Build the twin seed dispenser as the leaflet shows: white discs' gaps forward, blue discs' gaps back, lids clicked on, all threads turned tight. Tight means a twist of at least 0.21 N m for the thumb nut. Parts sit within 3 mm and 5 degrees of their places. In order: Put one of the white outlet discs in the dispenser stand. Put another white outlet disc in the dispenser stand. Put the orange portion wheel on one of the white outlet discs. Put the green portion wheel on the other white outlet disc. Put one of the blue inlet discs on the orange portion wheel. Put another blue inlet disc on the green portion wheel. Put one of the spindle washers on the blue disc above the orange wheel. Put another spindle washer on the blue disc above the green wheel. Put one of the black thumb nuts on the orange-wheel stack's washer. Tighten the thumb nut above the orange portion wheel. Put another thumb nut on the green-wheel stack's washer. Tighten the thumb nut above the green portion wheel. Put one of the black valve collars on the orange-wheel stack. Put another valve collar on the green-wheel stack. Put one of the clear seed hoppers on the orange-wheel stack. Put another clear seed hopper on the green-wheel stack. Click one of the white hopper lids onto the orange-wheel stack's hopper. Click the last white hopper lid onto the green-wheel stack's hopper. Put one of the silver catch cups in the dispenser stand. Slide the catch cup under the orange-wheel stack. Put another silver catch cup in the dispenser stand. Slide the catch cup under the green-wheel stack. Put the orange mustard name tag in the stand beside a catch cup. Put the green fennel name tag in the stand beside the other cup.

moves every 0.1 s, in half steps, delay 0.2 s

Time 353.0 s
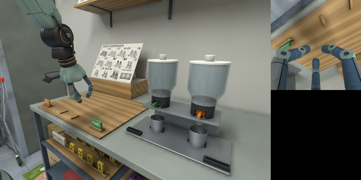C516 R437548393510595530506469595030t500477646i520511646m480511646e414423320

R390502569494474505500
R390502569492474507500
R393502569494474508500
R395502570495476506500
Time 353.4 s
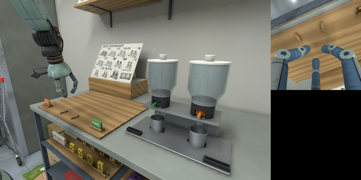C516 R413548407503597525490475596030t500477646i520511646m480511646e412426331

R393502569495474506500
R394506567495476506500
R401516565497476508500
R412528558497478508500
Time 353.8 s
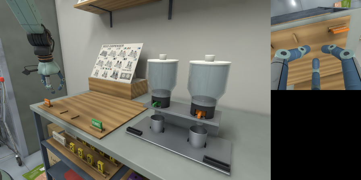C516 R390548422495598520472479594030t500477646i520511646m480511646e406431344

R443538537498486506500
R474544517
R492528507
R499510502
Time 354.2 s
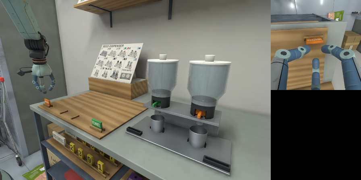C516 R371553434489598516460481589030t500477646i520511646m480511646e399439357

hold
R501500498500498500500
hold
hold
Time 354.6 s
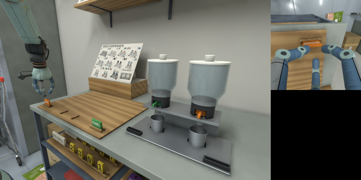C516 R370557435488598517459480589030t500477646i520511646m480511646e398441360

R502516497
R504534495500498500500
R501544496
R498544499
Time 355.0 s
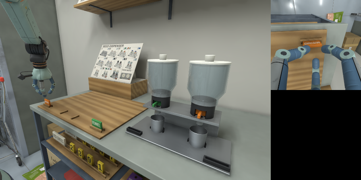C516 R371558434488598517459480589030t500477646i520511646m480511646e398442360

R500538500
R500534500
R500520500
hold
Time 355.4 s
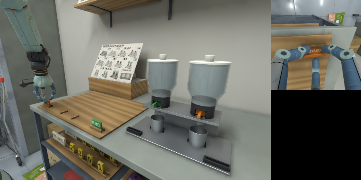C516 R371567434488598516458480589030t500477646i520511646m480511646e397445365

hold
Rt500504500i496498500m504498500
hold
Rt500504500i496498500m504498500
Rt500505500i496498500m504498500
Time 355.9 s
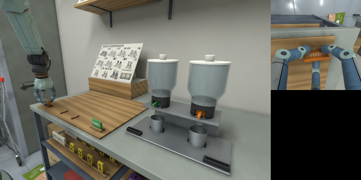C516 R371569434488598516458480588028t500478646i519511646m480511646e397447366

Rt500506500i496498500m504498500
Rt500506499i496498500m504498500
Rt500507499i496497500m504497500
Rt500508499i496497500m504497500
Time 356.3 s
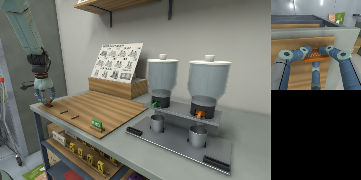C516 R371569434488598516458480589019t500481648i514508647m485509647e397447366

Rt500508499i495497500m500500499
Rt500508498i495497499m500500499
Rt500509498i494497499
Rt500508499i494497500
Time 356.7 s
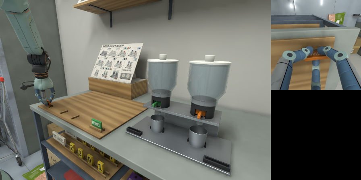C516 R371569434488598516458480589012t500485648i511506647m487508647e397446366

Rt500505499i495498500
Rt500507496i490495494m512493494
Rt500515490i481490485m521488487
Rt500520485i475486477m527484480
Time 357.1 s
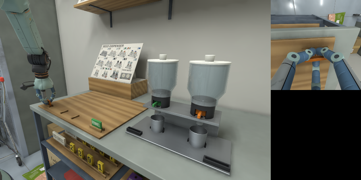C516 R371569434488598516458480589006t500492648i507503648m485509647e397447366

Rt500519487
Ri476487480m526485482
R500496500
R500472500
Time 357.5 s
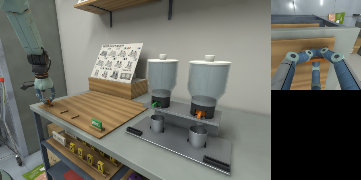C516 R371569434488598516458480588002t500494645i505503646m487508646e397447366

R501446498
R513440487
R527448475
R554468453
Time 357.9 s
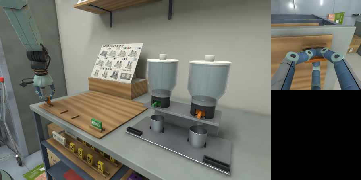C516 R371563434488598517458480588002t500494645i505503646m487508646e398444363

R579488432
R590498421
R591500419
R592502417
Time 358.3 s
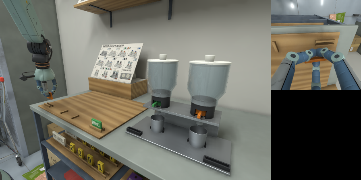C516 R382556424488598517458480588002t500494645i505503646m487508646e404436352

R591504419
R591504419
R592504417497500500500
R592502417
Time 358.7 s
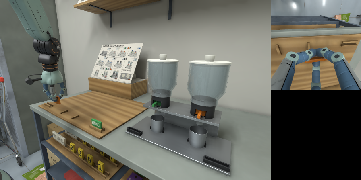C516 R402557407488598517458479588002t500494645i505503646m487508646e412429340

R593502420
R594504419498502499500
R594504419
R594504419
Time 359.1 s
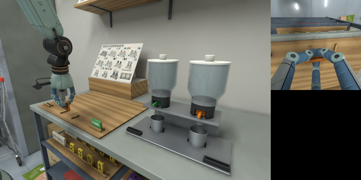C516 R422557389487598517458479588002t500494645i505503646m487508646e417426329

R594504419
R592504417
R594504419
R597504421
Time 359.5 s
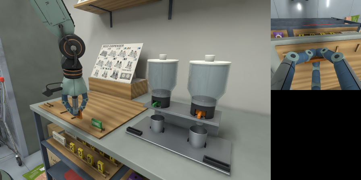C516 R442558371487598517459479589002t500494645i505503646m487508646e420425323

R599504425
R604504429
R609504435
R611504442498502499500
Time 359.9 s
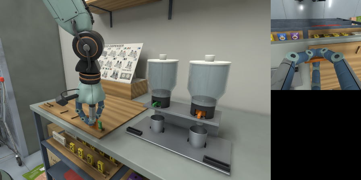C516 R463559354488598517459480589002t500494645i505503646m487508646e427426321

R615504447
R617504454
R620506460
R620506467
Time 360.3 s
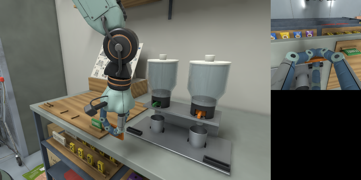C516 R486559341488598517459480589002t500494645i505503646m487508646e441430320

R622504471
R621502472498502499500
R621504472
R623504472
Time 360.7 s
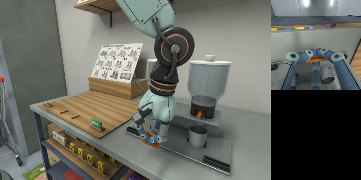C516 R512560333488598516459480589002t500494645i505503646m487508646e457439318

R621504472498500499500
R611504475
R597506479
R563510491
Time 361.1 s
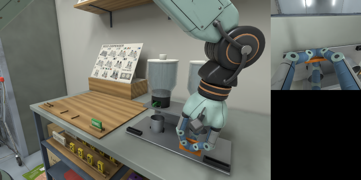C516 R538560327487598516460481589002t500494645i505503646m487508646e473453314

R528512499
R509510505
R505506504
hold
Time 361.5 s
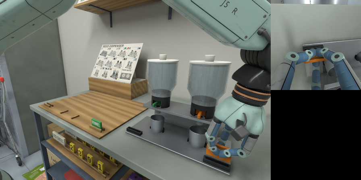C516 R553562325488598515460481589002t500494645i505503646m487508646e482464312

hold
hold
R500502503498502499500
R501506506
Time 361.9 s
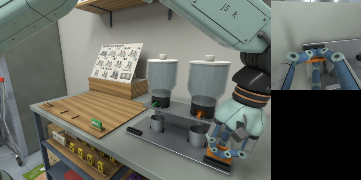C516 R554563325488598515460481590002t500494645i505503646m487508646e483465312

R502508507498502499500
R504508508497502498500
R503508510
R501508508498502499500
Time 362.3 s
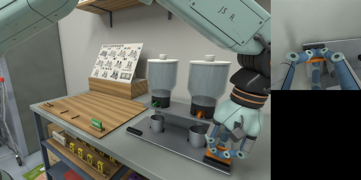C516 R554564326489598514461483590002t500494645i505503646m487508646e483465313

R500508503
R500510500
R500512500
R500512500
